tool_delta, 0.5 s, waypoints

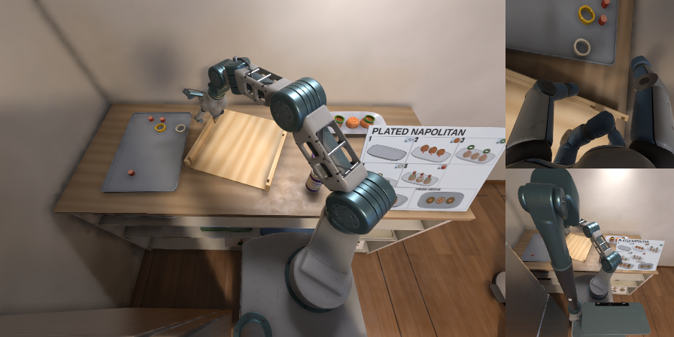R -188 606 654, -38 88 29, 60 0 80, 59, tips 0 -39 158, 100 0 155, 0 39 157, 24 0 99. Base. Head 0 58. Camera 699, 0 84 54, 100 0 0

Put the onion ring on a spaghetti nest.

R580417571521501462499i500500500m500501500r500500500 B500500500
